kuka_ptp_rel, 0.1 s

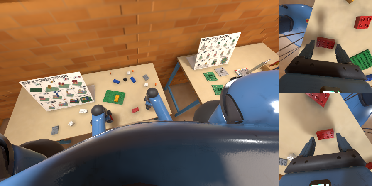R joints -14 -15 120 0 -106 -41, 330 -153 796, 0 0 -100, -82 57 0, 71. L joints -4 -22 124 0 -101 -68, 295 202 783, 0 0 -100, 95 31 0, 70. Torso joints 667. Base. Camera 90 -13 1571, 42 -9 -90, -22 -98 0

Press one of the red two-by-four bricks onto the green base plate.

L: PTP_REL {A1 0.02, A2 0.06, A3 -0.59, A4 0.00, A5 0.53, A6 -0.02}
